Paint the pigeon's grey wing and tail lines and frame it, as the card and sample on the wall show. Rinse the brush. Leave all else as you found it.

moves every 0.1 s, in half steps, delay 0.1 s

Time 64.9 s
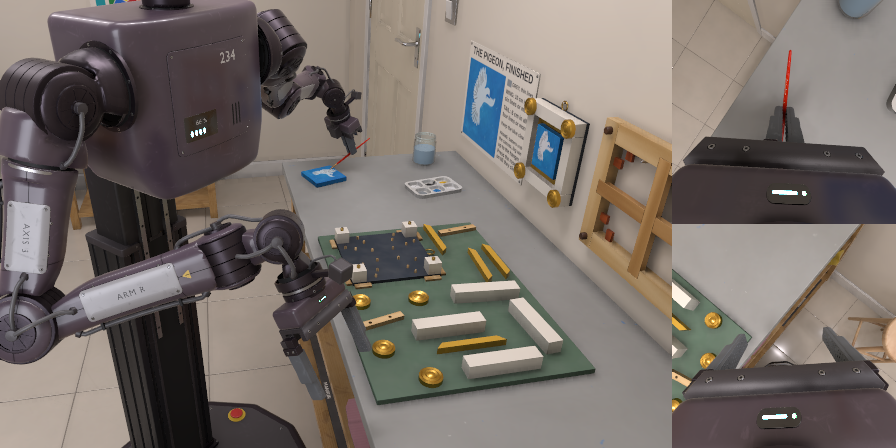C529 R504651410541587472444500417110e396629410 L514672681529592526567500426005e466600592

L524504519
L518502514
hold
L496494498
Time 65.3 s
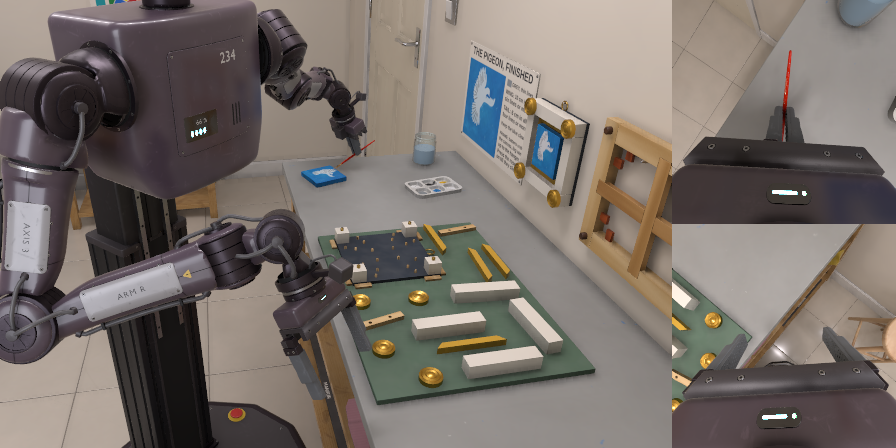C529 R504651411541587472444500417110e396629410 L518674684529592526567500425005e472596595

L493488498
L483490488503500498500
L472492476504500495500
L466494471505500494500
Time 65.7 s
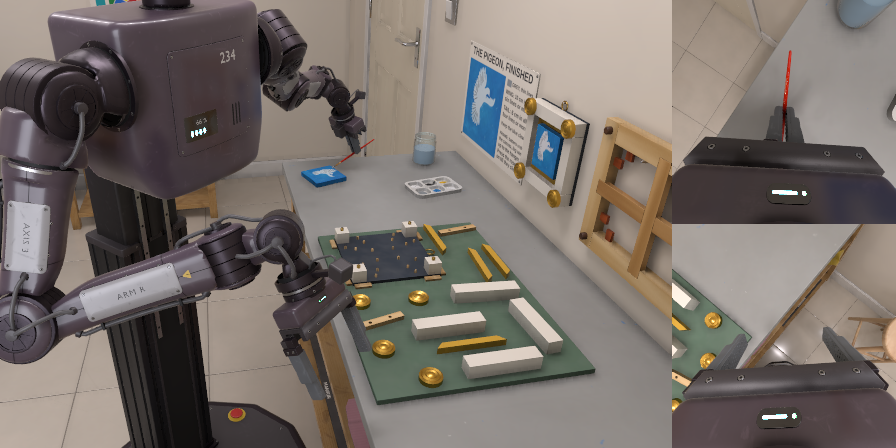C529 R504651411541587472444500417110e396629410 L515672682530591527567500426005e465601592

L468492474504500495500
L480496483502500496500
hold
L498504501
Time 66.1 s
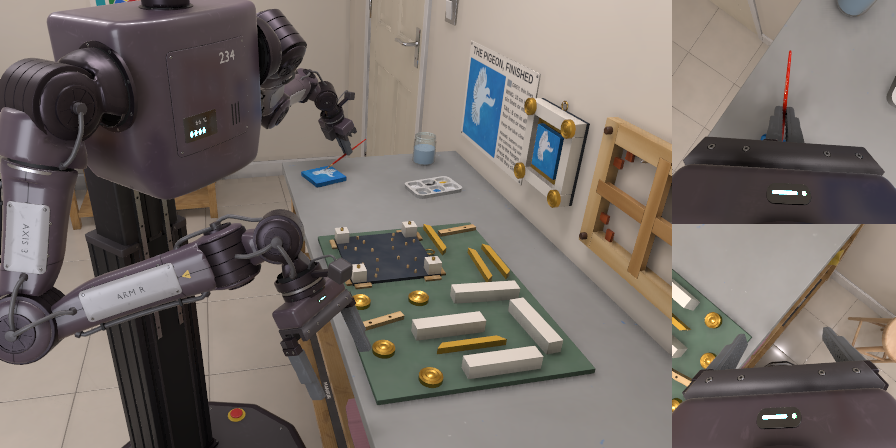C529 R504651410541587472444500417110e396629410 L510671678533590530567500426005e459606587

L499504506
L498504517
L496504528
L496502521
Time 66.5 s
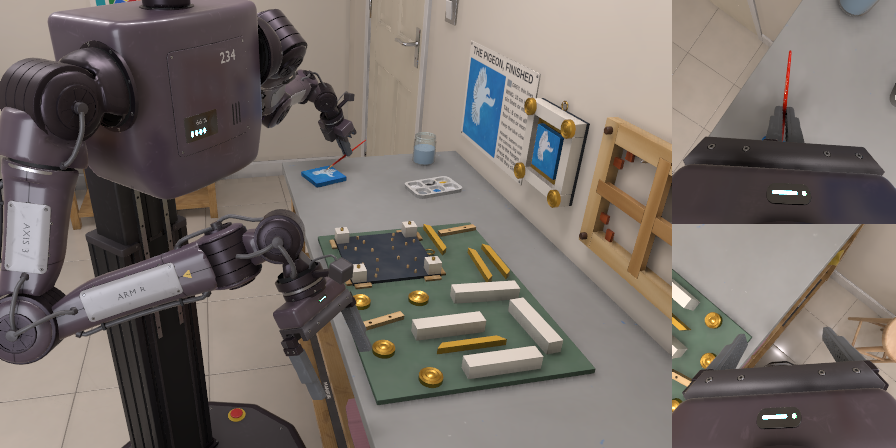C529 R504651410541587472444500417110e396629410 L510672680533590529567500426005e460604589

L498500507
L497494500
L499490496
L495490484503500498500
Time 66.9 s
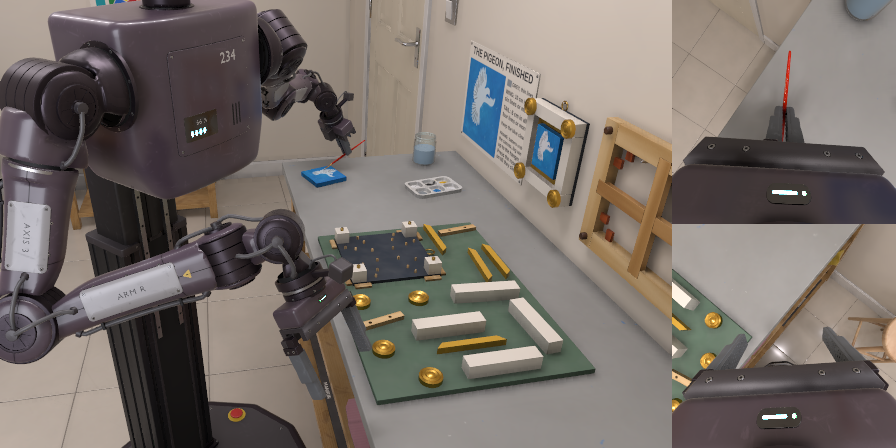C529 R504651411541587472444500417110e396629410 L510673683533590530567500426005e462602591

L492492473505500494500
L493494478
hold
L498502501
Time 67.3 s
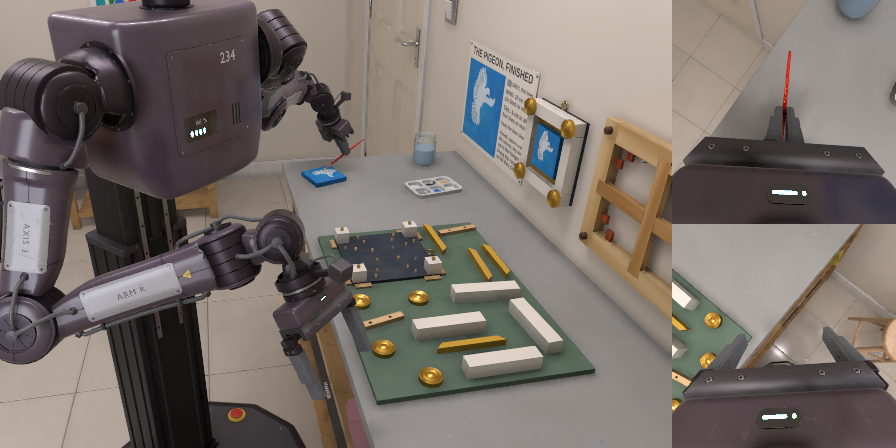C529 R504651410541587472444500417110e396629410 L509671679536588532567500426005e457607586

L499506506
L497506512
L494502519
L495500514
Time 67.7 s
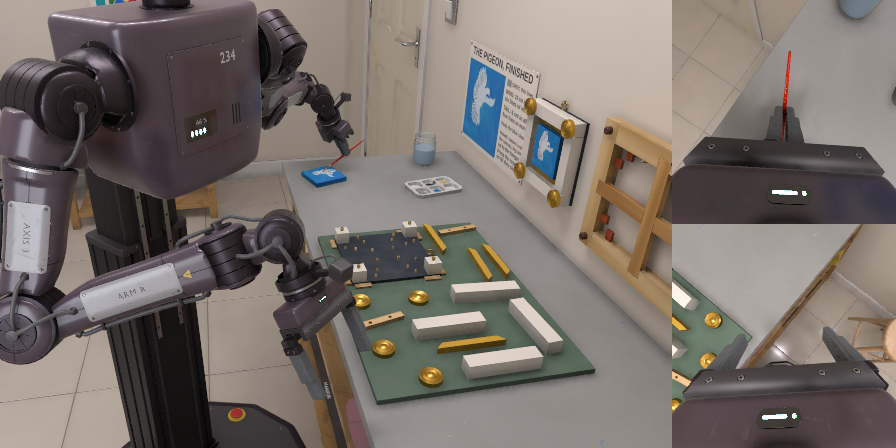C529 R504651411541587472444500417110e396629410 L509672680536588531567500426005e458605587

hold
L497494500
L499492498
L499492498
